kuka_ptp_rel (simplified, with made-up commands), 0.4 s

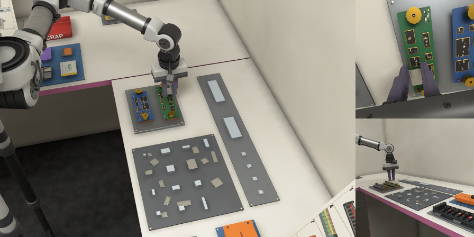R joints -69 102 106 110 83 71 54, 686 136 50, 0 0 -100, -100 3 0, 21. Torso joints 663. Base. Camera 389 -861 1018, 21 65 -73, 95 -31 0

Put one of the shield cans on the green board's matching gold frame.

PTP_REL {A1 -0.36, A2 -0.99, A3 1.14, A4 -0.60, A5 1.07, A6 -0.87, A7 2.24}
GRIP(0.0)
